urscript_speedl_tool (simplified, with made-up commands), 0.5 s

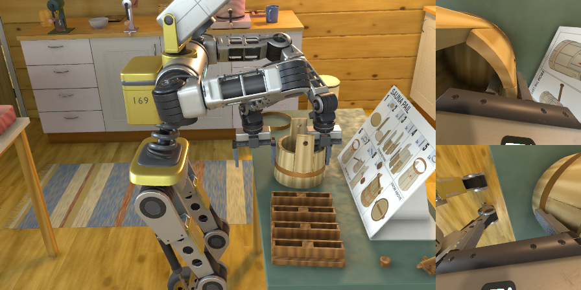R 99 727 1227, 6 100 0, 100 -6 -4, 110. L 318 726 1219, 2 100 -1, 100 -2 -4, 27. Base. Camera 1581, -2 47 88, 100 4 0

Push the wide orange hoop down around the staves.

right: speedl(in_tool([-0.001, 0.001, -0.029, 0.00, 0.00, 0.00]), a=5)
right: rq_move(0)
left: speedl(in_tool([0.000, 0.000, -0.036, 0.00, 0.00, 0.00]), a=5)
left: rq_move(192)
set_base([0.000, 0.000, 0.000])
